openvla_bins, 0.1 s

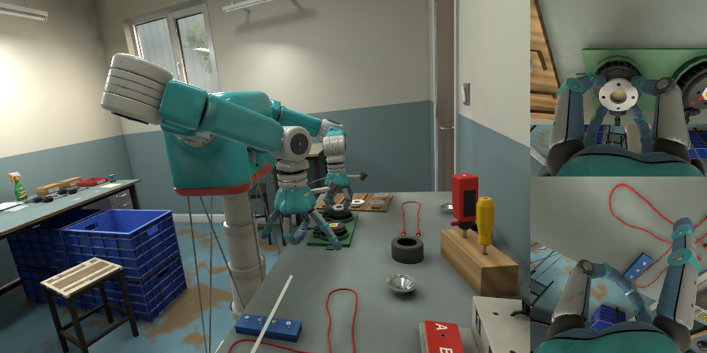R 72 141 696, 12 97 22, -53 25 -81, 0, tips 0 -6 110, 86 0 116, 0 5 110, -86 0 116. L 260 104 1144, 13 97 22, 40 15 -90, 50, tips 0 31 123, 32 0 123, 0 -32 123, -32 0 123. Base. Camera 453, -13 -97 -23

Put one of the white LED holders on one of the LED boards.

128 128 128 128 128 128 1 128 128 128 128 128 128 128 128 128 128 128 128 128 128 128 128 128 128 108 128 129 128 129 128 128 128 127 128 127 128 128 128 128 128
